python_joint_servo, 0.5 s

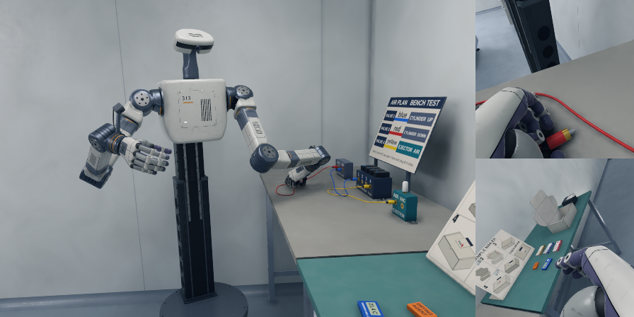R joints 16 36 1 109 -107 53 -127, 588 -220 294, 22 93 -31, 97 -24 -3, 96, tips 15 -12 123, 21 106 124, 4 106 125, -13 107 122, -28 104 102. L joints 44 -3 100 99 -82 -107 152, 123 478 -4, -41 16 -90, 35 94 1, 16, tips 17 -25 106, 17 -69 107, 6 -44 74, -10 -40 66, -21 -39 59. Torso joints 803. Base. Camera 1539 -367 442, -92 35 -18, 36 93 -4
right.servo_j([0.286, 0.630, 0.017, 1.908, -1.875, 0.931, -2.208])
right.gripper.move(0.096)
right.move_thumb(0.015, -0.012, 0.123)
right.move_index(0.021, 0.106, 0.124)
right.move_middle(0.004, 0.106, 0.125)
right.move_ring(-0.013, 0.107, 0.122)
right.move_little(-0.028, 0.104, 0.102)
left.servo_j([0.762, -0.059, 1.749, 1.737, -1.432, -1.863, 2.646])
left.gripper.move(0.016)
left.move_thumb(0.017, -0.025, 0.106)
left.move_index(0.017, -0.069, 0.107)
left.move_middle(0.006, -0.044, 0.074)
left.move_ring(-0.010, -0.040, 0.066)
left.move_little(-0.021, -0.039, 0.059)
torso.move(0.803)
base.move(0.000, 0.000, 0.000)

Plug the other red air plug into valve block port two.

right.servo_j([0.288, 0.629, 0.016, 1.908, -1.877, 0.931, -2.206])
left.servo_j([0.795, -0.049, 1.784, 1.729, -1.464, -1.830, 2.640])
left.gripper.move(0.009)
left.move_thumb(0.017, -0.030, 0.107)
left.move_index(0.017, -0.063, 0.107)
left.move_little(-0.022, -0.040, 0.059)
